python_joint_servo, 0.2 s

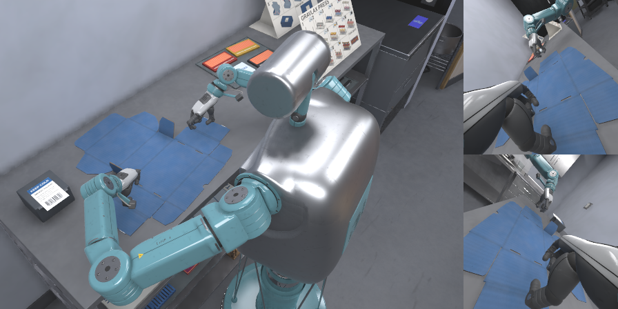R joints 41 42 -32 101 81 -71 -38, 485 -173 59, 6 14 -99, 34 93 15, 28, tips 16 17 107, 16 77 108, 6 43 74. L joints 68 58 -72 100 102 -48 -41, 485 194 59, 6 -14 -99, -34 93 -15, 28, tips 16 -17 106, 16 -77 107, 6 -44 74. Torso joints 328. Base. Camera -160 666 1040, 35 -58 -73, -85 -53 2
right.servo_j([0.718, 0.728, -0.563, 1.761, 1.408, -1.231, -0.658])
right.gripper.move(0.028)
right.move_thumb(0.016, 0.017, 0.107)
right.move_index(0.016, 0.077, 0.108)
right.move_middle(0.006, 0.043, 0.074)
left.servo_j([1.179, 1.010, -1.264, 1.746, 1.782, -0.830, -0.724])
left.gripper.move(0.028)
left.move_thumb(0.016, -0.017, 0.106)
left.move_index(0.016, -0.077, 0.107)
left.move_middle(0.006, -0.044, 0.074)
torso.move(0.328)
base.move(0.000, 0.000, 0.000)

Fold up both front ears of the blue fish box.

right.servo_j([0.566, 0.819, -0.541, 1.943, 1.382, -1.168, -0.601])
right.move_index(0.017, 0.077, 0.108)
left.servo_j([1.103, 1.115, -1.288, 1.928, 1.700, -0.749, -0.649])
left.move_index(0.016, -0.077, 0.108)
